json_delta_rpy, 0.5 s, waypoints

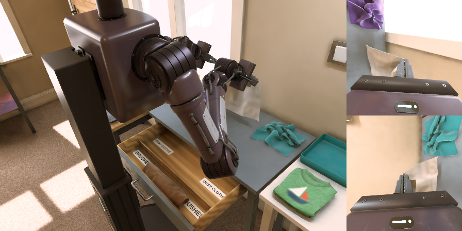R 544 -132 1084, 82 0 -57, -57 0 -82, 2. L 544 102 1103, 82 0 -57, 57 1 82, 2. Base. Camera -241 -682 1613, 45 67 -59, 79 -61 -10

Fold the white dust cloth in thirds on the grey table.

{"right": {"position": {"x": 44.0, "y": 22.5, "z": -16.5}, "rotation": {"roll": -0.1, "pitch": 1.3, "yaw": 0.0}, "grip": 0.03}, "left": {"position": {"x": 43.8, "y": 32.9, "z": -11.0}, "rotation": {"roll": 0.1, "pitch": 1.1, "yaw": -0.1}, "grip": 0.03}, "base": {"forward": -0.1, "left": -0.1, "turn_left": 0.0}}
